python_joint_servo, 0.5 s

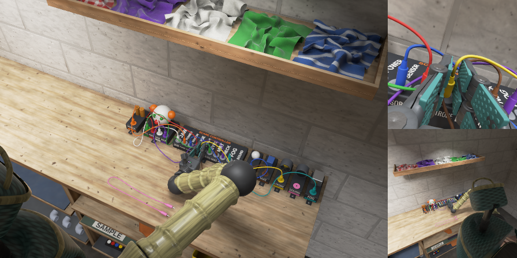R joints 95 30 37 100 -14 83 140, 900 -223 918, 99 -14 1, -14 -99 2, 12. Torso joints 734. Camera -116 -545 2249, 63 22 -75, 33 -94 0
arm.servo_j([1.659, 0.517, 0.640, 1.741, -0.253, 1.455, 2.440])
arm.gripper.move(0.012)
torso.move(0.734)

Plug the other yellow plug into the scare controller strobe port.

arm.servo_j([1.691, 0.541, 0.647, 1.762, -0.261, 1.410, 2.451])
arm.gripper.move(0.000)
torso.move(0.732)
